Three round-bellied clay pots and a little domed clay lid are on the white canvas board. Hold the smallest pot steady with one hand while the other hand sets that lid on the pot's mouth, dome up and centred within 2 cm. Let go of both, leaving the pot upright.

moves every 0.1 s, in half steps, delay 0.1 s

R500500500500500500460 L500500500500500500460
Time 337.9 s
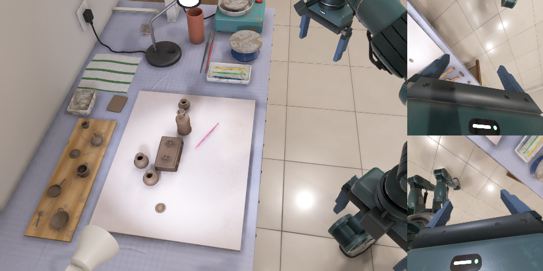C553 R566655433499600500443499582110e573593358 L558646301500600501557501418110e626603271

R486504501498500502460 L497508505506490501460
R465512501497500505460 L491520514517474503460
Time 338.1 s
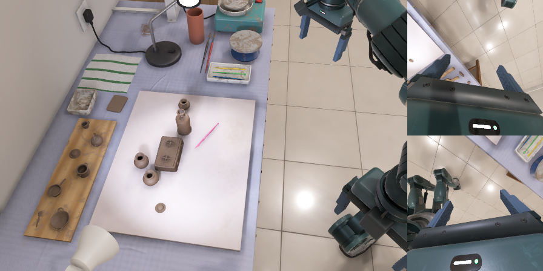C553 R566655433499600500443499582104e573593358 L557646301500600501558501419102e626603271

R442520504495500505460 L487528519525462501460
R419526504495500507465 L486530521529458502466
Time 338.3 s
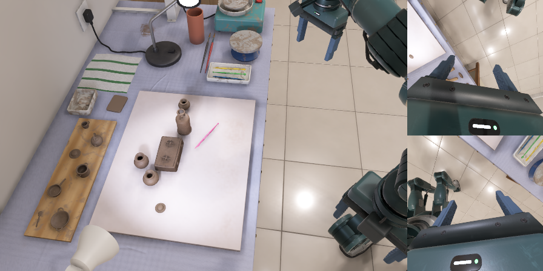C553 R561656433497600499443499582086e572593359 L556648303498600508567507426084e625605269

R405530505494500509500 L484530522529458502500
R399532506492500512500e472510532 L484532522529458502500
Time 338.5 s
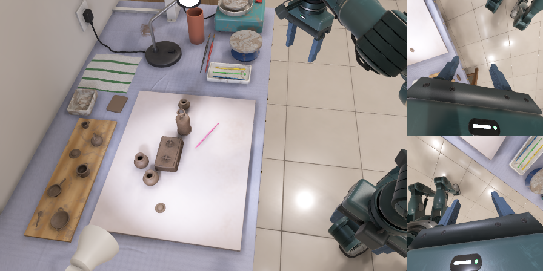C553 R552659433495600497443500582068e569595361 L555652305495598519578515439066e626607266

R395534507493500514500 L484530522529458502500
R395534505493500514500 L484530522527458503500
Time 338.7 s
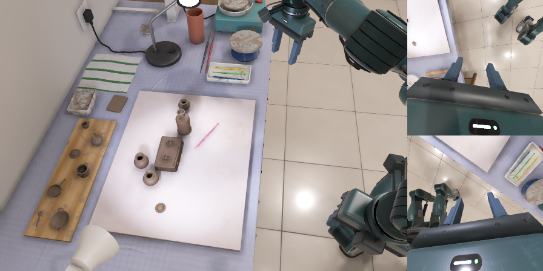C553 R541663434491599493443500582055e565597364 L553655308491596528586521454055e626610262

R395534505493500514500 L484530520527458503500
R395534507492500512500 L484528520529458502500
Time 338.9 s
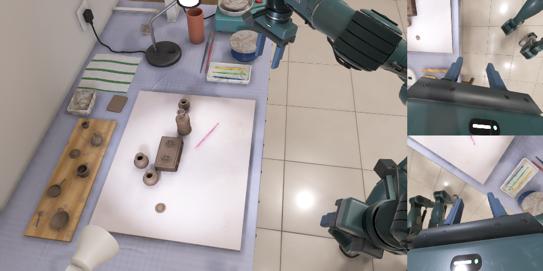C553 R530667434486599491442500582055e562599368 L551658310485592536592526471055e627612259

R395532507492500512500 L484528520529458502500e513514473
R395532507493500514500 L481528518529458502500
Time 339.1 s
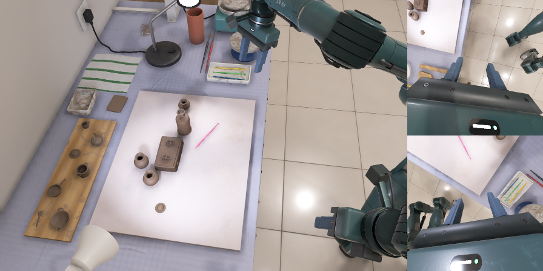C553 R518670435482598487443500582055e558601373 L549661312478588543595529489055e628615255

R393534507493500514500 L481528516527458505500
R393534507493500514500 L483528516527458503500
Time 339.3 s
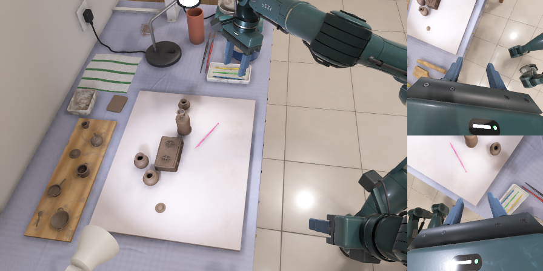C553 R507674435478596484442500582055e555605378 L547664314470583548595530508055e630616253

R395532507493502514500 L481528516529458502500
R395532507493502514500 L481528516529458502500
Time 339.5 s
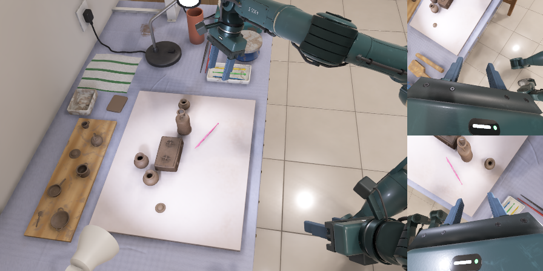C553 R496677435474595481442500582055e551609383 L545667316462577550592529525055e631617250

R397540506492500512500 L483528516527458503500
R404550507494500511500 L481528516527456503500
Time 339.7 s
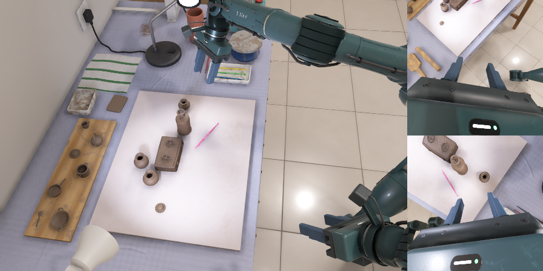C553 R487680436470593479443500582055e549614389 L544670317455573552588527538055e632618249

R424560507496500509500 L481528516529456502500
R448566504 L480526514529458502500
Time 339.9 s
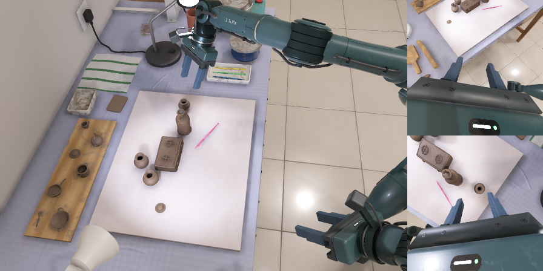C553 R477685436467591476443501582055e546620396 L542673319446567551580523555055e632616250

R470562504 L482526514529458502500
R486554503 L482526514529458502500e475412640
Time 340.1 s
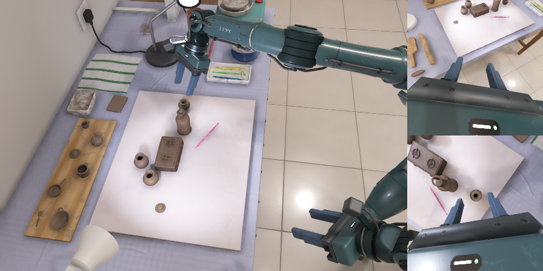C553 R470694436466591475443500582055e545627401 L539677321436560548568515572055e631610255

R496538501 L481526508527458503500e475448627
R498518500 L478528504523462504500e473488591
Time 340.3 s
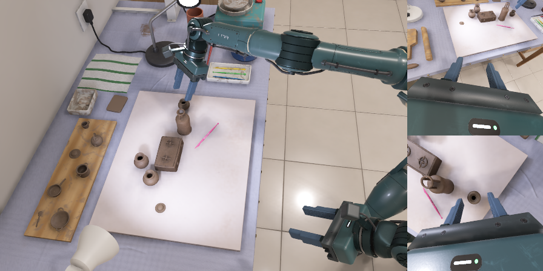C553 R469699437465591475443500582055e544632403 L538680323429555544556507582055e628600270

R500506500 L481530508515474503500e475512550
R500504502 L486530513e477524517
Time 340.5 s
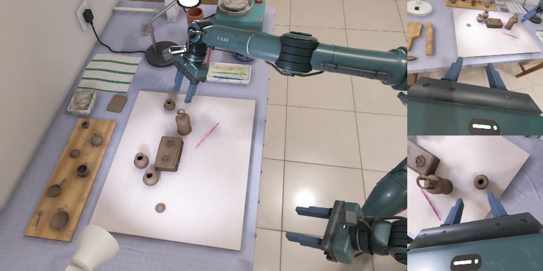C553 R469700436465590475443500582055e544633403 L536682323424552539547502588055e625598280

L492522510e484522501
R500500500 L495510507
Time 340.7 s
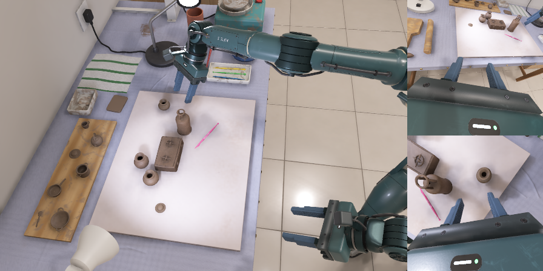C553 R469701437465590476443500582055e544633403 L534686324422550537543500590055e623601282

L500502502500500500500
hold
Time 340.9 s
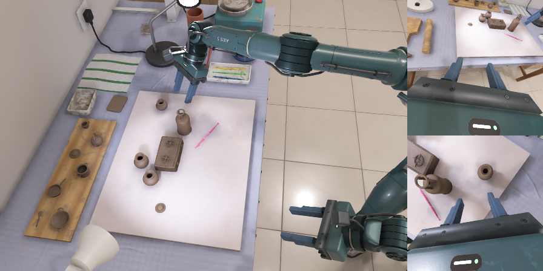C553 R469701437465590476443500582055e544633403 L534687325422550537543500590055e622602282

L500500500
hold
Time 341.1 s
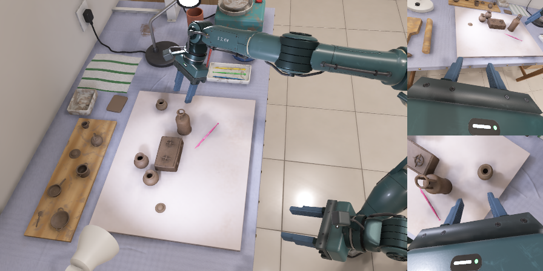C553 R469701437465590476443500582055e544633403 L534687325422550537543500591055e622602282

R496500499500502500500
R479500498497514507500
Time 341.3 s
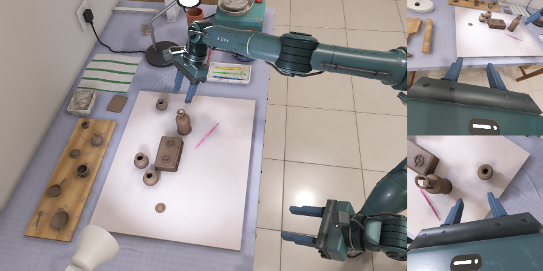C553 R469701437465590476443500582055e544633403 L534687325422550537543500590055e622602282

R461500498496526511500
R451500498495532513500
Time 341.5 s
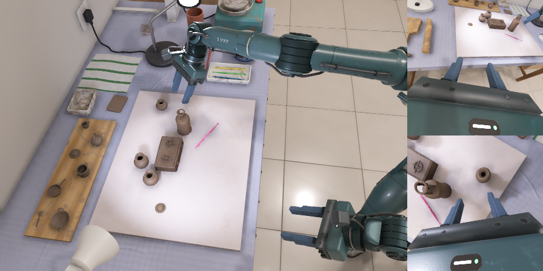C553 R466701436461589477449500586055e544634403 L534687325422550537543500590055e622602282

R449502498493532516500
R451508500493530516500
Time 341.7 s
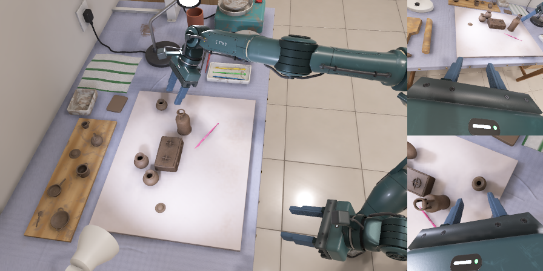C553 R460701436454586480460499591055e544635403 L534687325422550537543500590055e622602282

R453514497495526513500
R463528497498516509500
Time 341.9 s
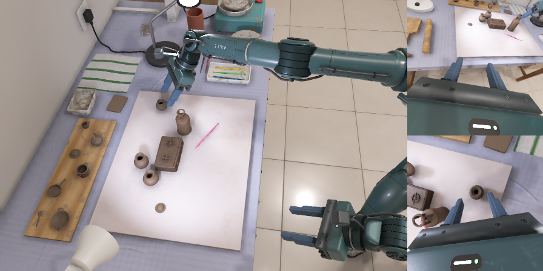C553 R455702436447583483470500595055e543637403 L534687325422550537543500590055e622602282

R475538499
R487536498
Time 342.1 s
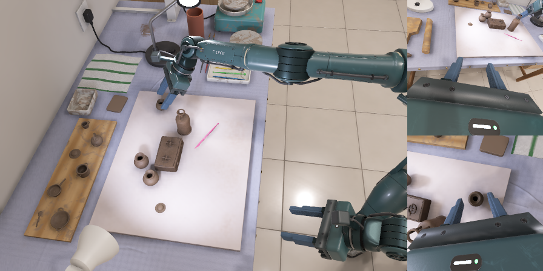C553 R452705436444582485474500597055e543641404 L534687325422550537543500590055e622602282

R494526499
R498512498
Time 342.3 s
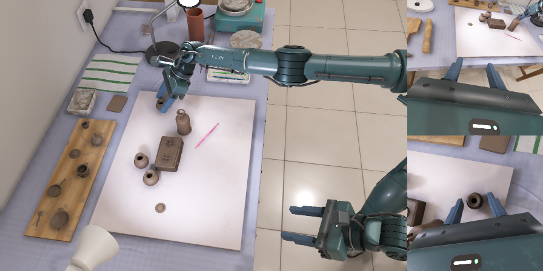C553 R451708436444582485474500597055e544645406 L534687325422550537543500590055e622602282

R500504500
hold
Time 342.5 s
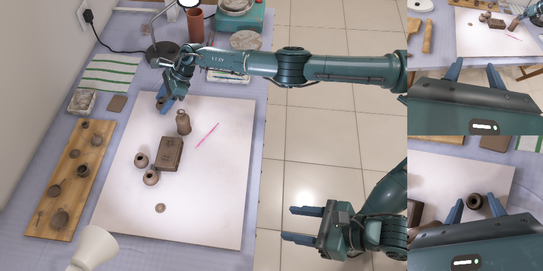C553 R450710435444582485474500597055e544647407 L534687325422550537543500590055e622602282

R500500500500500500497
R500500500500500500496
hold
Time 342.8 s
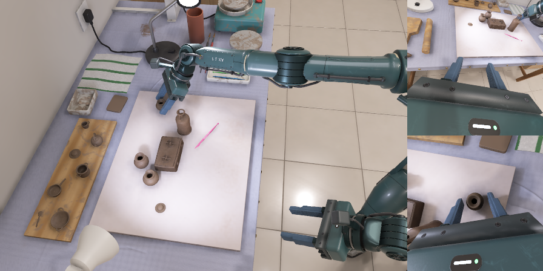C553 R450710435444582485474500597055e544647407 L534687325422550537543500590055e622602282

R500500500500500500497
hold
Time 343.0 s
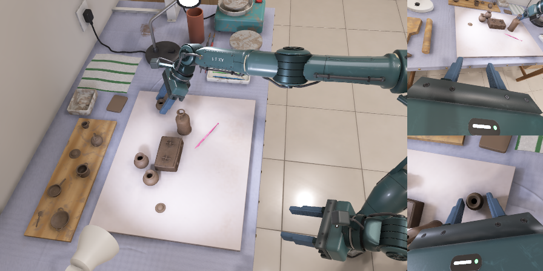C553 R450710435444582485474500597051e544647407 L534687325422550537543500590055e622602282

R500500500500500500497
hold
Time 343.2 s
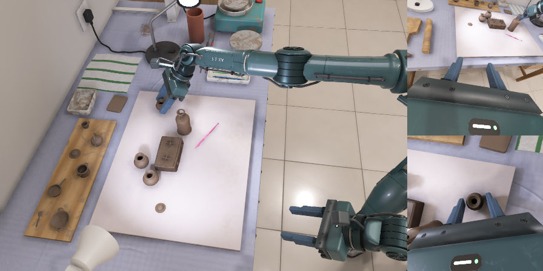C553 R450710435444582485474500597048e544647407 L534687325422550537543500590055e622602282

R500500500500500500497
hold
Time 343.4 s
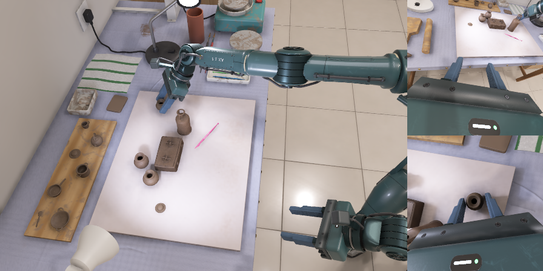C553 R450710435444582485474500597045e544647407 L534687325422550537543500590055e622602282

R500500500500500500497
hold
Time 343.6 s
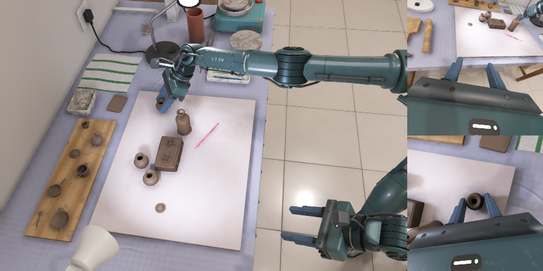C553 R450710435444582485474500597042e544647407 L534687325422550537543500590055e622602282

R500500500500500500497
hold
hold
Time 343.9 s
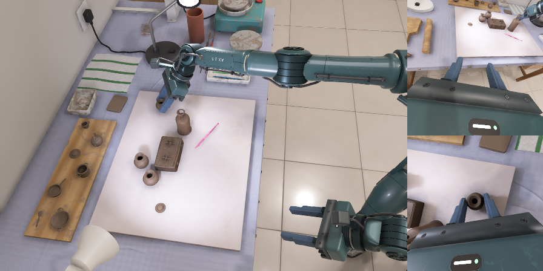C553 R450710435444582485474500597038e544647407 L534687325422550537543500590055e622602282

R500500500500500500496
R500500500500500500509
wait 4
R500480500
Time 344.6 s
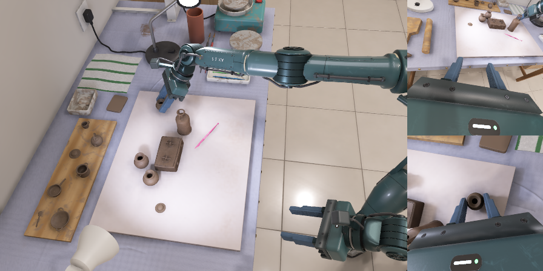C553 R450710435444582485474500597038e544647407 L534687325422550537543500590055e622602282

R504458499
R526448499
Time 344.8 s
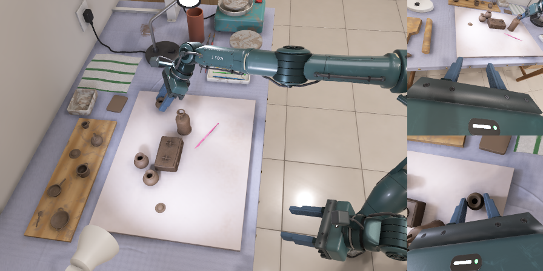C553 R450707435444582485474500597038e544646406 L534687325422550537543500590055e622602282

R551450498
R577466497500498500500
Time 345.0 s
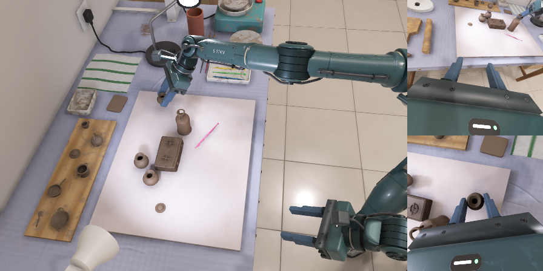C553 R452703435444582485474500597038e543639403 L534687325422550537543500590055e622602282

R597486495500494498500e515414454
R607498485500488498500
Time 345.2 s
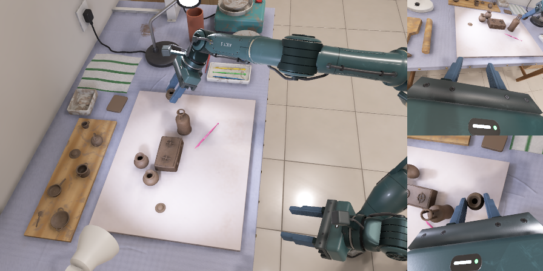C553 R463699435444581485473500596038e544630396 L534687325422550537543500590055e622602282

R607500473500484498500
R594500451500484500500
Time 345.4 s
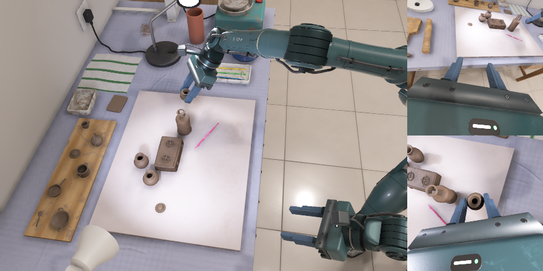C553 R475698433445582482469500595038e546621392 L534687325422550537543500590055e622602282

R577502425500484500500
R555502405500482498500
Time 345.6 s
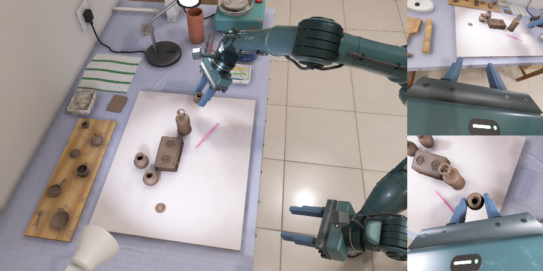C553 R484698427446581479464499593038e548614388 L534687325422550537543500590055e622602282

R534502395500482498500
R523502389500482498500
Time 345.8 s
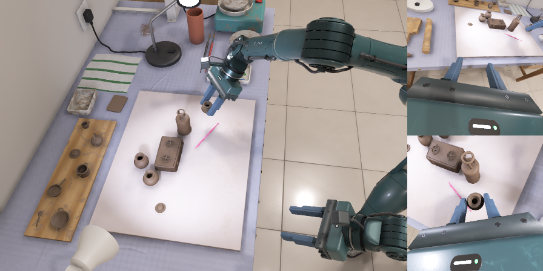C553 R489698417448582476458499591038e551610381 L534687325422550537543500590055e622602282

R519500390500482498500
R519500390498484500500
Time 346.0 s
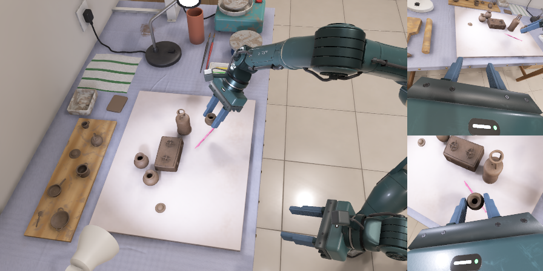C553 R491699408449582474453499588038e554608374 L534687325422550537543500590055e622602282

R519502390498484500500
R519502390500484500500
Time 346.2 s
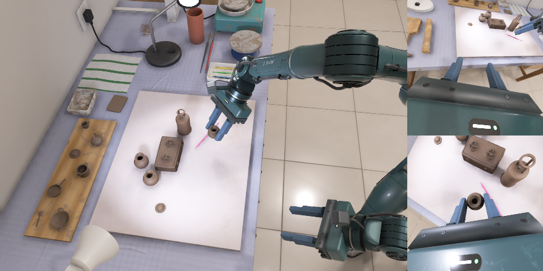C553 R494699393451582469447500585038e557607367 L534687325422550537543500590055e622602282

R517500391500482500500e536490446
R517498391500482500500e539498441
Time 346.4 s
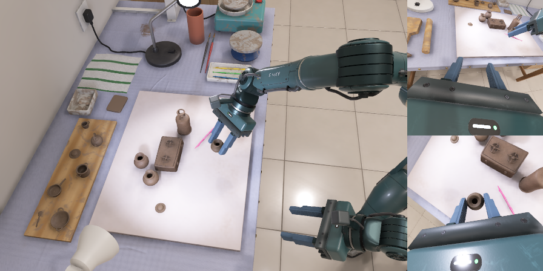C553 R495699384453582467443500582038e561606360 L534687325422550537543500590055e622602282

R517498393500484500500e543514428
R519500392500484498500e544516432
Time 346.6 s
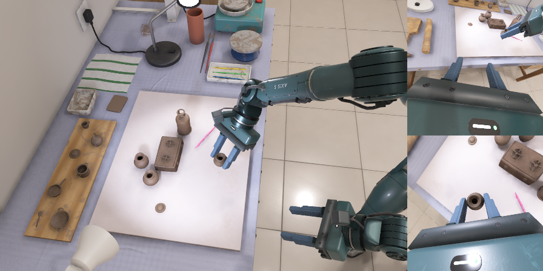C553 R498698369455582464436499577038e565605354 L534687325422550537543500590055e622602282

R518502396500484500500
R516502405498490500500
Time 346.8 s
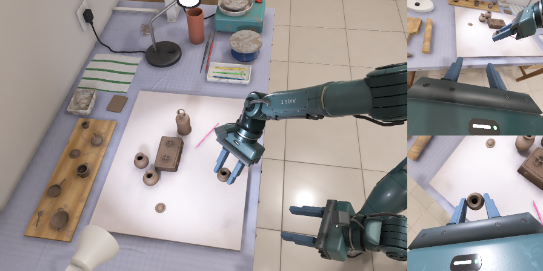C553 R499698360457582462433500574038e570607346 L534687325422550537543500590055e622602282

R513504414498496500500e533496473
R511516431500498500500e521502482
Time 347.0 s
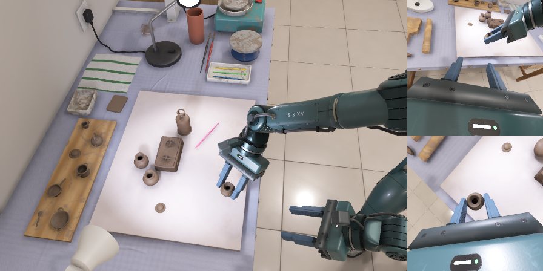C553 R502699348459582460430500571038e574608341 L534687325422550537543500590055e622602282

R507532452
R505540473
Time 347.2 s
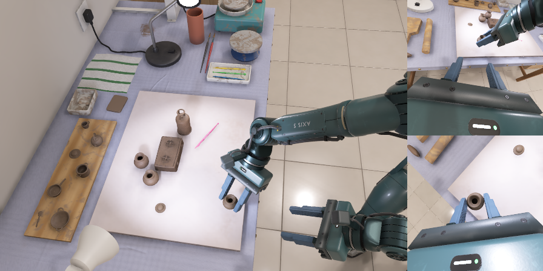C553 R502700342459582460430500571038e577608339 L534687325422550537543500590055e622602282

R502540489
R500532500
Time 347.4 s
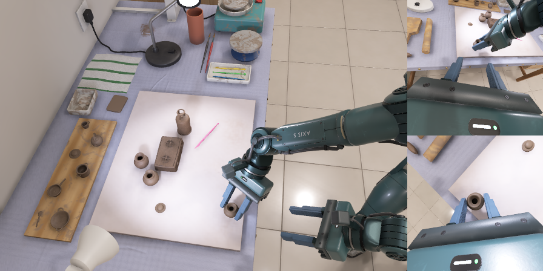C553 R503705338459582460430500571038e577611337 L534687325422550537543500590055e622602282

R500524502
R500514500
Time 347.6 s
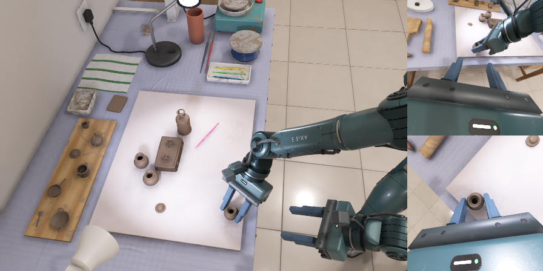C553 R503709338459582460430500571038e576613337 L534687325422550537543500590055e622602282

R500506500500500500514
hold
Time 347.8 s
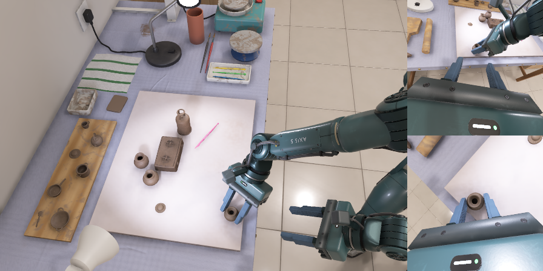C553 R503710338459582460429500571038e575614337 L534687325422550537543500590055e622602282

hold
hold
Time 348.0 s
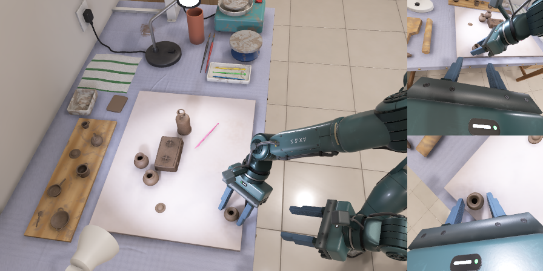C553 R503710338459582460429500571052e575614337 L534687325422550537543500590055e622602282

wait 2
R500478500
R498456500
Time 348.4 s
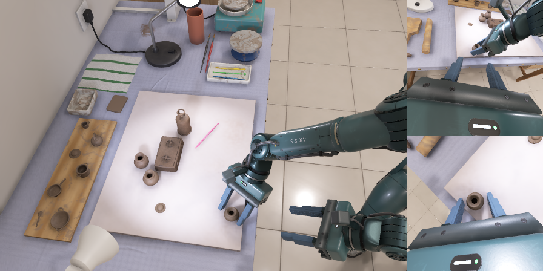C553 R503710338459582460429500571052e575614337 L534687325422550537543500590055e622602282

R486438503500502500500
R466436505502504498500 L498502500
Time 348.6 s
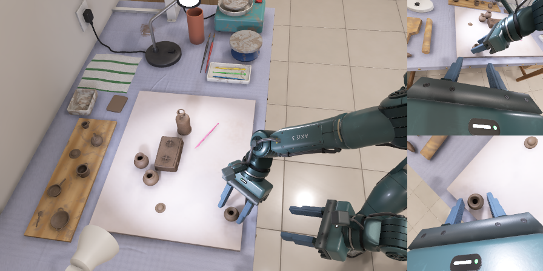C553 R503707338459582460430500571052e576611337 L534687325422550537543500590055e622602282

R435460511505506495500 L483510507e489520498
R409490516507508493492 L464522515e479540496
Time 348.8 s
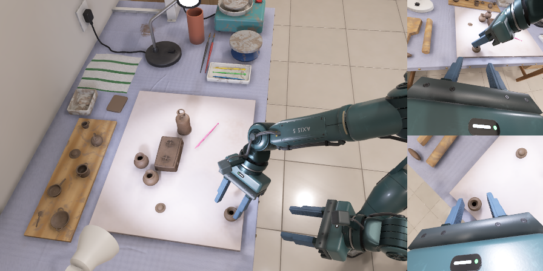C553 R500699339459582460431500572052e577608339 L534687325422550537543500590055e622602282

R398508520508510490500 L444534526e467562498
R398506520506512491500 L433540532e462578504
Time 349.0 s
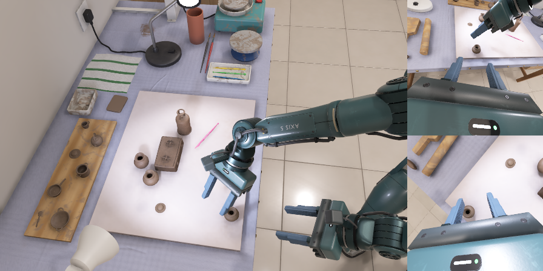C553 R490697340460584464433500574052e572611341 L530689326422550537543500591055e620607282

R398504518507512493500e439578531 L433540532e464582511
R400508518507512493500e438586539 L438536529e471578518
